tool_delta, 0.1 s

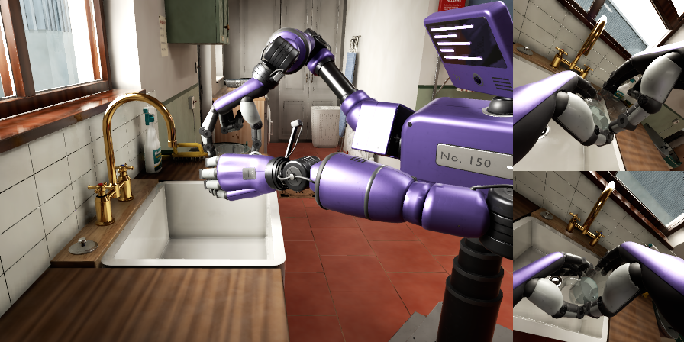R -75 312 1192, 0 100 0, -99 0 14, 109, tips 26 14 218, 41 150 219, 11 149 219, -17 71 105, -37 70 95. L -75 362 1184, -16 29 94, 99 0 17, 105, tips 25 -16 218, 36 -147 220, 7 -147 219, -22 -143 212, -48 -155 191. Camera 1383, 0 31 95, 100 0 0

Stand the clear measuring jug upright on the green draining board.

R500499500500500500486t501523499i499487500m500487499r499501495l500501496 L501500500500500500485t502488500i500506500m500503500r500501500l500500500
